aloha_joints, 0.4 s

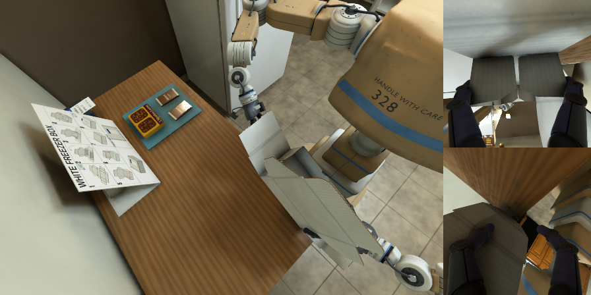R joints 84 81 -92 118 -39 25 -76, 355 -259 938, 20 76 -62, -80 -24 -55, 76, tips 0 -49 145, 0 44 147. L joints 62 39 -86 93 -24 23 -42, 392 29 874, 1 -93 -37, 100 -1 4, 126, tips 0 85 139, 0 -81 141. Torso joints 468. Base. Camera 667 -76 1574, -25 -38 -89, -73 67 -8
[1.078, 0.689, -1.504, 1.627, -0.419, 0.406, -0.742, 1.00, 0.000, 0.085, 0.139, 0.000, -0.081, 0.141, 1.461, 1.417, -1.609, 2.058, -0.688, 0.440, -1.322, 0.60, 0.000, -0.049, 0.145, 0.000, 0.044, 0.147, 0.468, 0.000, 0.000, 0.000]

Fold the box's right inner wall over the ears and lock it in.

[1.081, 0.686, -1.506, 1.628, -0.422, 0.401, -0.743, 1.00, 0.000, 0.052, 0.151, 0.000, -0.028, 0.151, 1.458, 1.404, -1.600, 2.105, -0.657, 0.364, -1.391, 0.60, 0.000, -0.047, 0.146, 0.000, 0.045, 0.147, 0.468, 0.000, 0.000, 0.000]
